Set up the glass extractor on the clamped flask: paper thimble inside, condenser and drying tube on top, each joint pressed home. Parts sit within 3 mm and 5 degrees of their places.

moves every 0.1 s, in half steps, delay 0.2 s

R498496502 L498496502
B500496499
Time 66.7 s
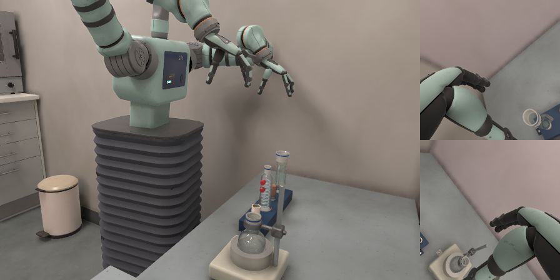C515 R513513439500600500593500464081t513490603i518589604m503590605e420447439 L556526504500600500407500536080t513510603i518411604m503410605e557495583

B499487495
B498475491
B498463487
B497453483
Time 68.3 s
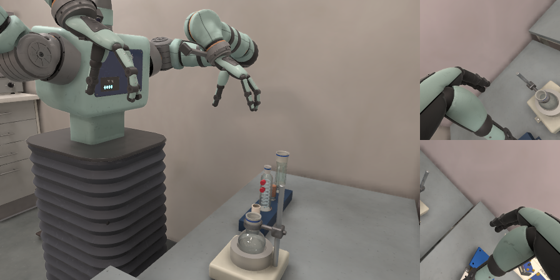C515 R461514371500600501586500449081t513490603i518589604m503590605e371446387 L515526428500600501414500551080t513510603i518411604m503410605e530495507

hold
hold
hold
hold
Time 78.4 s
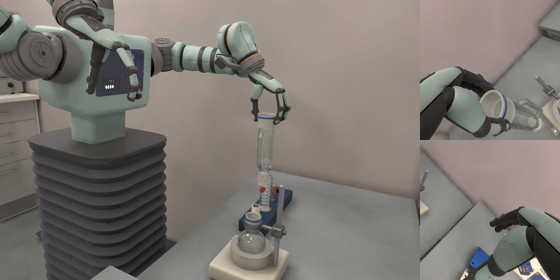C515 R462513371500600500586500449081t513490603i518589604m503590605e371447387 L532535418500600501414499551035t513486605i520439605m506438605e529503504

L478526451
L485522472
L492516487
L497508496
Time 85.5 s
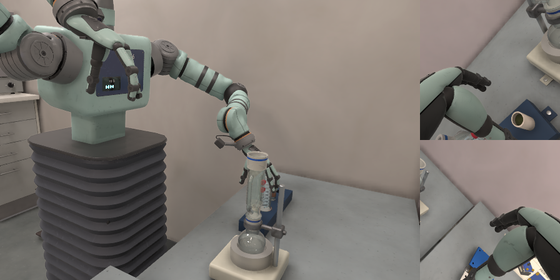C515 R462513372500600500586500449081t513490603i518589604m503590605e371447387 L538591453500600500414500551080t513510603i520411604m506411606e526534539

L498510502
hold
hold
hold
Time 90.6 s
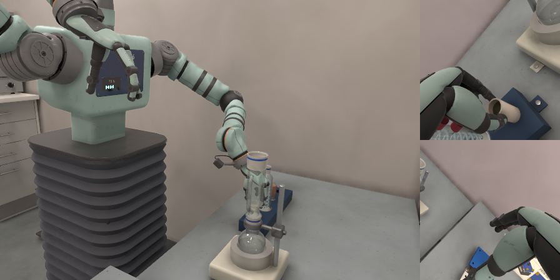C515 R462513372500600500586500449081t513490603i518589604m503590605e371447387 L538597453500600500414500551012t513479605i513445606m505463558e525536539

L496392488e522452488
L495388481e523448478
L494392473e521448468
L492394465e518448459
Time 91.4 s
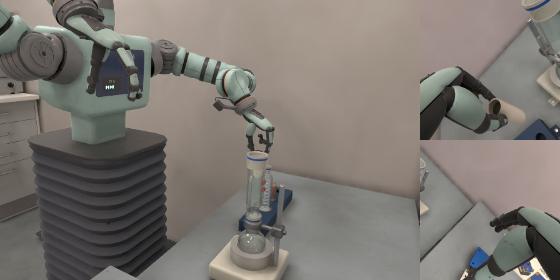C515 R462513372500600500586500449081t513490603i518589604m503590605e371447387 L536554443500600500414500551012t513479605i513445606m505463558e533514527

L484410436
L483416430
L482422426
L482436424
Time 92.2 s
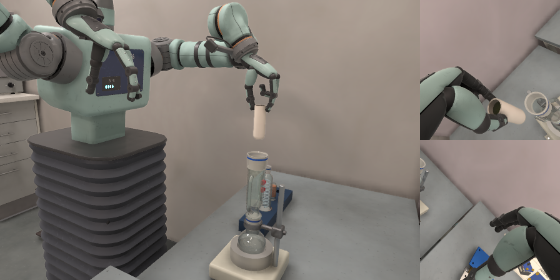C515 R462513371500600500586500449081t513490603i518589604m503590605e371447387 L528523410499600501414499551012t513479605i513445606m505463558e524494494

L499522492
L500512502
hold
L499498504
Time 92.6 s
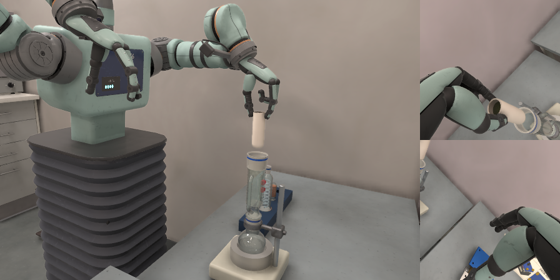C515 R462513372500600500586500449081t513490603i518589604m503590605e371447387 L528528406500600501414499551012t513479605i513445606m505463558e522497491

hold
hold
hold
hold
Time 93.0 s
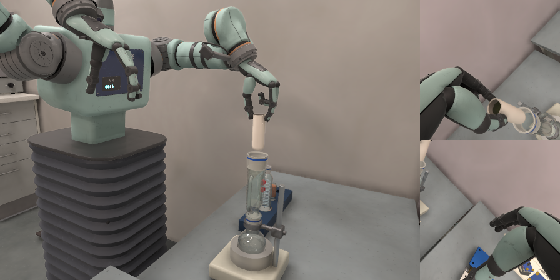C515 R462513371500600500586500449081t513490603i518589604m503590605e371447387 L528528406500600500414500551012t513479605i513445606m505463558e522497491

L499498506
hold
Lt502494499i500505499m500500499
hold
hold
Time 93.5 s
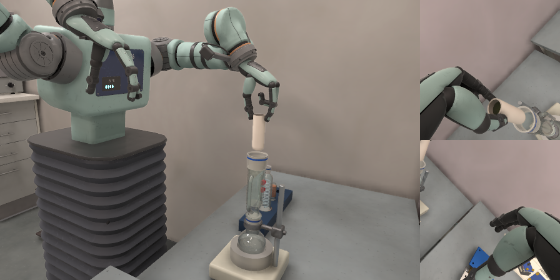C515 R462513372500600500586500449081t513490603i518589604m503590605e371447387 L528528407500600500414500551012t513479605i513445606m505463558e522497492

L500510502
L500526502
L501536504
L501538504t499495499
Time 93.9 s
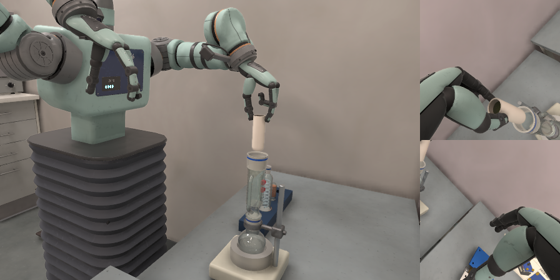C515 R462513372500600500586500449081t513490603i518589604m503590605e371447387 L528531407500600500414500551012t514479605i513444606m505463557e522499492

L498538502
L498540502
L499536504
L499528504
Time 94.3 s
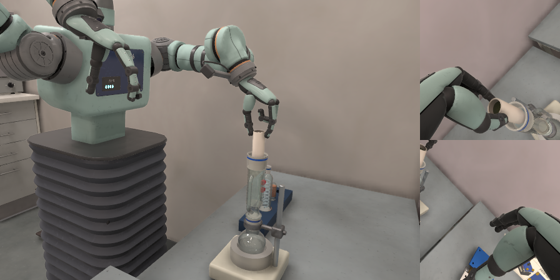C515 R462513372500600500586500449081t513490603i518589604m503590605e371447387 L528539407500600500414500551012t514479605i513444606m505463557e522504492

L499518504
L501512504
hold
L498498502
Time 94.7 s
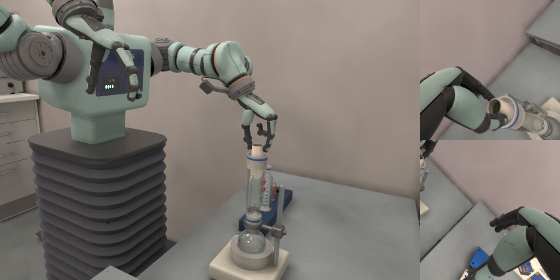C515 R462513372500600500586500449081t513490603i518589604m503590605e371447387 L528546407500600500414500551012t513479605i513444606m505463557e522507493

hold
hold
Lt500496500i500505499
Lt500499500i500502500
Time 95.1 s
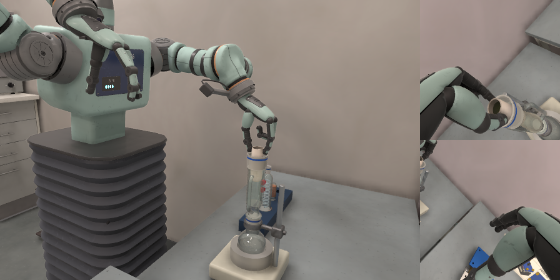C515 R462513372500600500586500449081t513490603i518589604m503590605e371447387 L528546407500600500414500551012t513479605i513444606m505463557e522507493

Lt500501500i500499500
Li500498500
Lt500502500i500498500
Lt500502500i500497500
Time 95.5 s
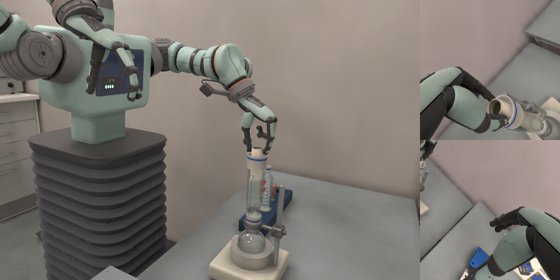C515 R462513372500600500586500449081t513490603i518589604m503590605e371447387 L528546407500600500414500551015t513480605i513443606m505463557e522507493

Lt500504500i500496500
Lt500502500m500500502
Lt500500499i500498499
Lm500499503
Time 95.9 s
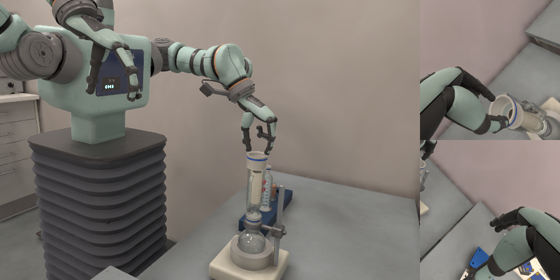C515 R462513372500600500586500449081t513490603i518589604m503590605e371447387 L528546407500600500414500551019t513483605i513439606m505463558e522507493

Lt500499500m500500502
Lm500500502
Li500501500
Lm500500502
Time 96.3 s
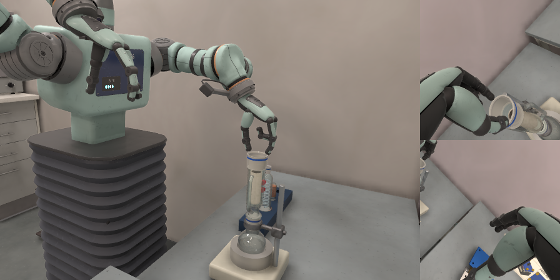C515 R462513372500600500586500449081t513490603i518589604m503590605e371447387 L528546407500600500414500551018t513482605i513439605m505463561e522507493

hold
hold
hold
Lt500501500i500499501
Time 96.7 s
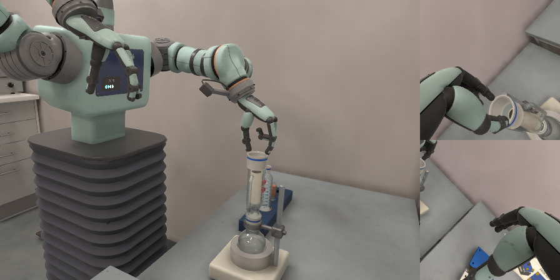C515 R462513372500600500586500449081t513490603i518589604m503590605e371447387 L528546407500600500414500551018t513482605i513439605m505463562e522507493

Lt499506501i501492502m500500509
Lt499516501i503483501m499494525
Lt500524499i506477499m499471539
Lt500523498i505482498m500453533
Li505488497m501455518
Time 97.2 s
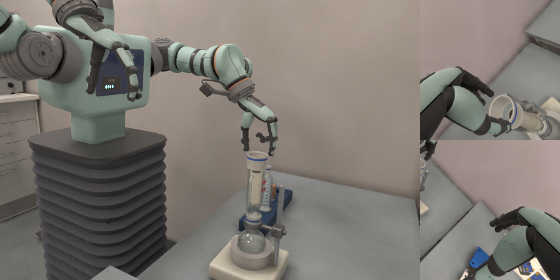C515 R462513372500600500586500449081t513490603i518589604m503590605e371447387 L528546407500600500414500551052t513500605i517419606m504450596e522507493

Lm501471503
Lm501487500
hold
Li500499500
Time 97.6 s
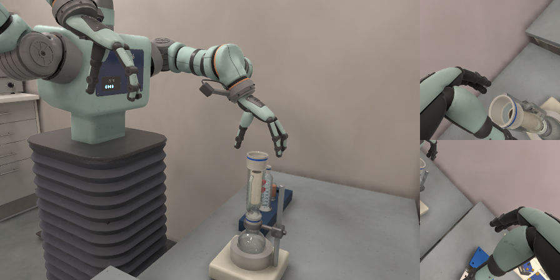C515 R462513372500600500586500449081t513490603i518589604m503590605e371447387 L528546407500600500414500551080t512510603i520412604m505412605e522507493

hold
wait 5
L501482504
L502466512
L508466535
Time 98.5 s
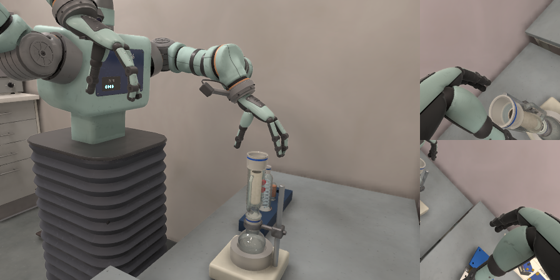C515 R462513372500600500586500449081t513490603i518589604m503590605e371447387 L528546407500600500414500551080t512510603i520411604m505410606e522507493

L518476560t500493501i500506501m500503499
L526492585t500487501i500512501m500508499
L530508601t500484501i500515501m500512500
L531520604t500487500i500513500m500513500
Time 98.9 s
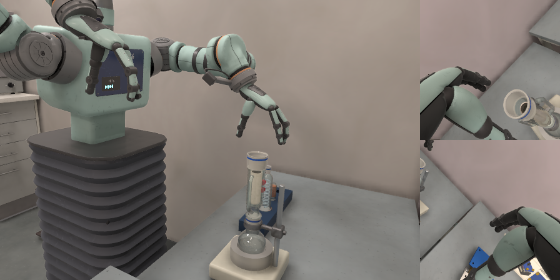C515 R462513371500600500586500450081t513490603i518589604m503590605e371447387 L532540418500600500414500551076t513504604i520417605m505414605e528505504

L530526603t500495500i500505500m500513500
L530530601t500496500i500505500m500505500
L530536601m500504500
L530542599t500493500i500502500m500499500
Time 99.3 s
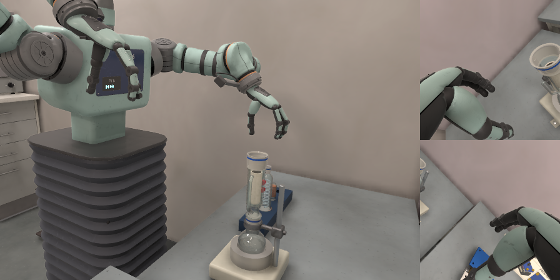C515 R462513372500600500586500449081t513490603i518589604m503590605e371447387 L538545437500600499414500551053t513493604i520428605m505428605e533509526

L529544597t500499500m500502500
L526550589
L523554579
L518552562
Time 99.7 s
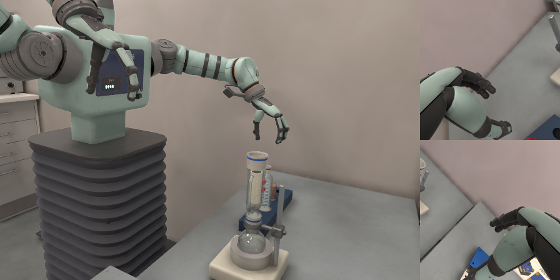C515 R462513372500600500586500449081t513490603i518589604m503590605e371447387 L544555458500600500414500551047t513489604i520430605m505429605e532514548

L511546543
L506536523
L502524510
L499512504
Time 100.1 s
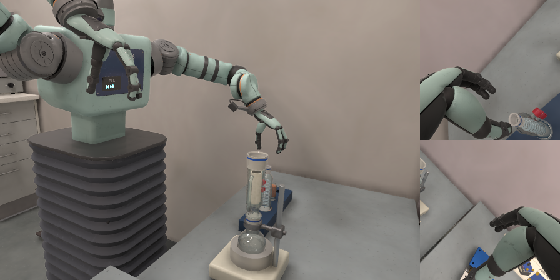C515 R462513372500600500586500449081t513490603i518589604m503590605e371447387 L548566470500600500414500551048t513491604i520430605m505430605e528518557

hold
hold
L498496500
hold
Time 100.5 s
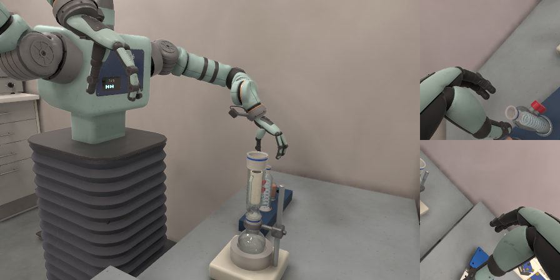C515 R462513372500600500586500449081t513490603i518589604m503590605e371447387 L548569471500600500414500551048t513491604i520430605m505430605e528519558

hold
L498496498
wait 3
L498516500
L498536500
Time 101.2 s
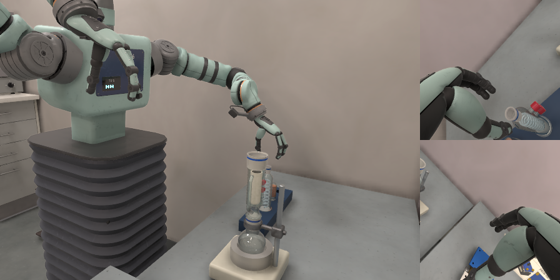C515 R462513372500600500586500449081t513490603i518589604m503590605e371447387 L548569470500600500414500551048t513491604i520430605m505430605e528519557

L500552502
L500560502
L498558502
L498548502
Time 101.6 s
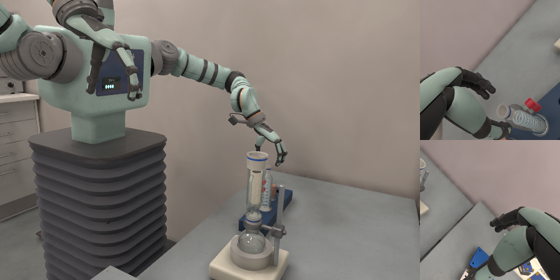C515 R462513372500600500586500449081t513490603i518589604m503590605e371447387 L548578470500600500414499551048t513491604i520430605m505430605e526525557

L498534500
L498522502
hold
L498500500
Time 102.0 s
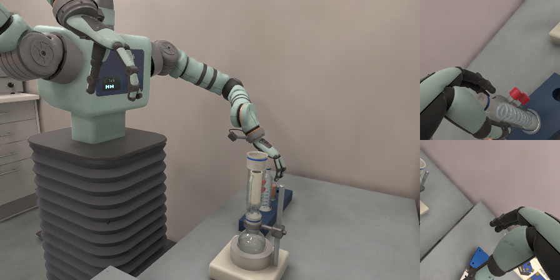C515 R462513372500600500586500449081t513490603i518589604m503590605e371447387 L548588470500600500414500551048t513491604i520430605m505430605e525530556

hold
Lt500495500i500505500m500505500
hold
Li500505500m500505500
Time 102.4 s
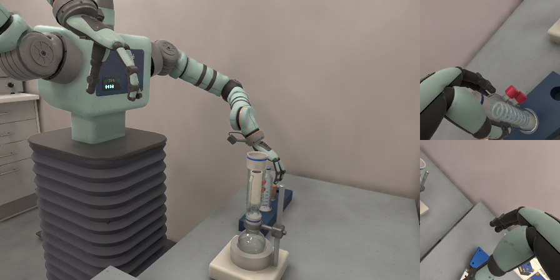C515 R462513372500600500586500449081t513490603i518589604m503590605e371447387 L548589470500600500414500551046t513490604i520431605m505431605e524530556

Lt500496500i500505500m500505500
Lt500496500i500505500m500505500
Lt500496500i500505500m500505500
Lt500501500i500505500m500499500
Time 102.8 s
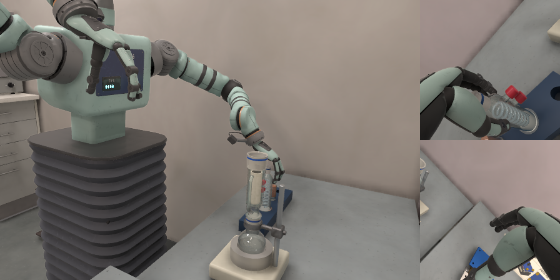C515 R462513372500600500586500449081t513490603i518589604m503590605e371447387 L548589470500600500414500551036t513485605i520437605m505437605e524530556

Lt501489498i499505499m500505499
Lt502476494i499510498m500510497
Lt503471491i498512496m500513495
Lt502473492
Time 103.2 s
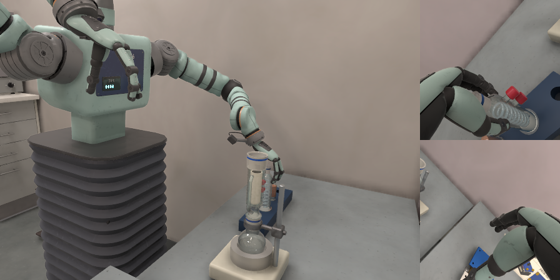C515 R462513372500600500586500449081t513490603i518589604m503590605e371447387 L548589470500600500414500551032t513484604i520440605m505439605e524530556

Lt502472491i498515496m499514495
Lt502473491
hold
hold
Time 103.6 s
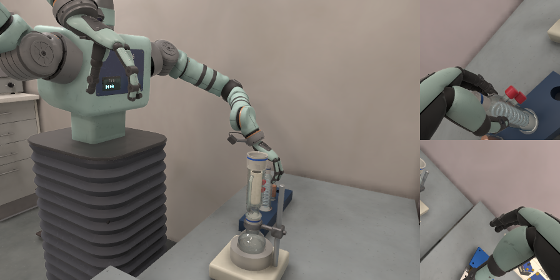C515 R462513372500600500586500449081t513490603i518589604m503590605e371447387 L548589470500600500414500551030t513482604i520440605m505439605e524530556

L498480502
L498460502
L500434500t502471490m500515495
L497414494t503468488i498517495m500516494
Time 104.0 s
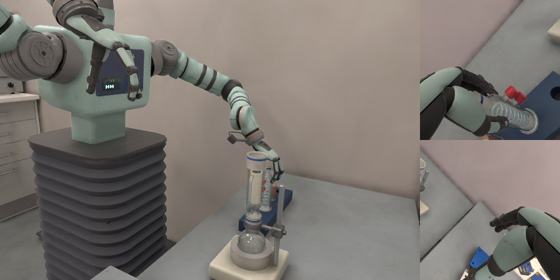C515 R462513372500600500586500449081t513490603i518589604m503590605e371447387 L548587470500600500414500551030t513482604i520440605m505439605e525528556

L492400485
L490396473
L486396462e526448459
L483398454
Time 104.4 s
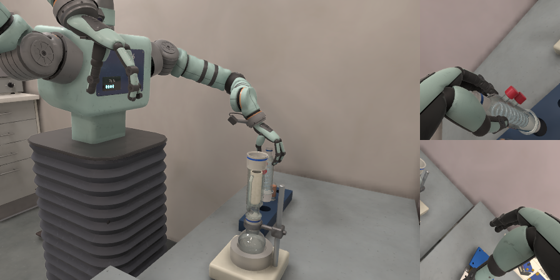C515 R462513372500600500586500449081t513490603i518589604m503590605e371447387 L547568468500600500414500551030t513482604i521440605m505439605e529519554

L482402448
L481406444
L478410441
L478412437
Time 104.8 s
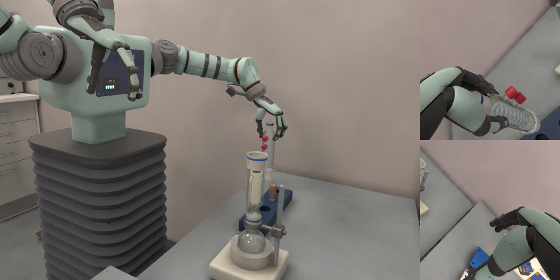C515 R462513372500600500586500449081t513490603i518589604m503590605e371447387 L543545456500600500414500551030t513482604i521440605m505439605e534508542

L477414433
L475418429
L474422427
L474424425
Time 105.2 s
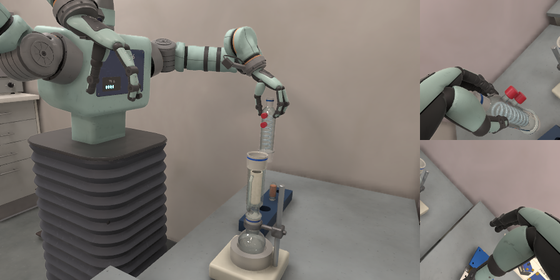C515 R462513372500600500586500449081t513490603i518589604m503590605e371447387 L539529443500600501414499551030t513482604i521440605m505439605e534496525

L472430423
L471436420
L473448419
L473462421
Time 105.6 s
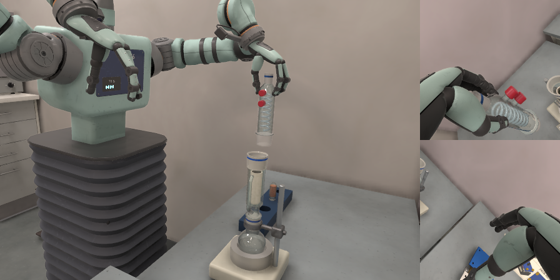C515 R462513372500600500586500449081t513490603i518589604m503590605e371447387 L534514425499600501414499551030t513482604i521440605m505439605e529486506

L478488437
L483512456
L492522477
L499522494
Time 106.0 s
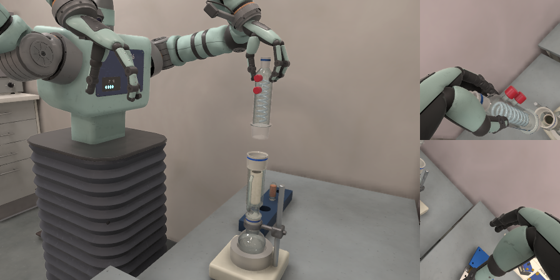C515 R462513371500600500586500449081t513490603i518589604m503590605e371447387 L528510408499600501414499551030t513482604i521440605m505439605e521483492

hold
L499500504
hold
hold
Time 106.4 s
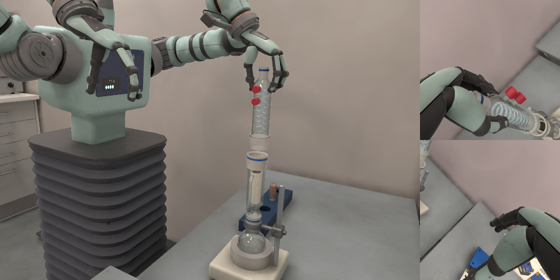C515 R462513372500600500586500449081t513490603i518589604m503590605e371447387 L528513407500600500414500551030t513482604i521440605m505439605e521485491

L499496504
hold
L499498504
L497502505
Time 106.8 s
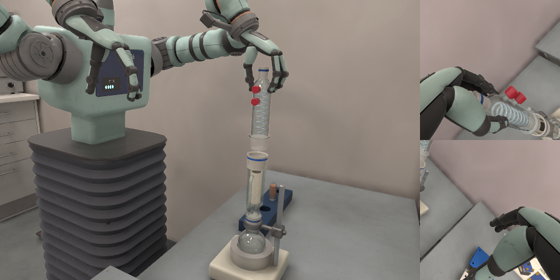C515 R462513371500600500586500449081t513490603i518589604m503590605e371447387 L528513407500600500414500551030t513482604i521440605m505439605e521485491

L497506505
L499510504
L499514504
L498516502e502520500
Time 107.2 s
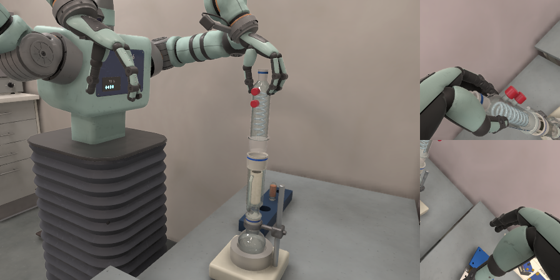C515 R462513372500600500586500449081t513490603i518589604m503590605e371447387 L528516407500600500414500551030t513482604i521440605m505439605e521487491

L498516502e499522496
L499516504e499518496
L499514504e500512498
L499518504e502514500
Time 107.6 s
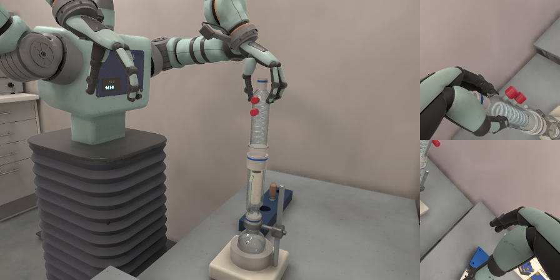C515 R462513371500600500586500449081t513490603i518589604m503590605e371446387 L528519407500600500414500551030t513482604i521440605m505439605e522490491

L498514502
L498512502
L499512504
L501514504
